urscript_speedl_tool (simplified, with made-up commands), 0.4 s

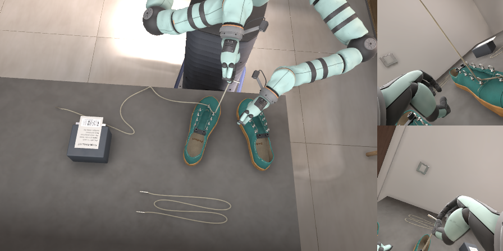R 162 709 434, 15 88 -45, -41 -36 -84, 0, tips 14 32 91, 16 44 92, 6 37 55. L 229 923 408, -46 85 -25, 44 47 77, 6, tips 15 -26 91, 15 -53 92, 6 -37 62. Base. Camera 1014, 6 92 39, 100 -6 0

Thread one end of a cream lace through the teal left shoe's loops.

right: speedl(in_tool([0.058, 0.092, -0.209, -0.41, -0.08, -0.21]), a=5)
right: rq_move(255)
right: set_thumb([0.000, 0.000, 0.000])
right: set_index([0.000, 0.000, 0.000])
right: set_middle([0.000, 0.000, 0.000])
left: speedl(in_tool([0.000, 0.000, 0.000, 0.00, 0.00, 0.00]), a=5)
left: rq_move(233)
left: set_thumb([0.000, 0.000, 0.000])
left: set_index([0.000, 0.000, 0.000])
left: set_middle([0.000, 0.000, 0.000])
set_base([0.000, 0.000, 0.000])
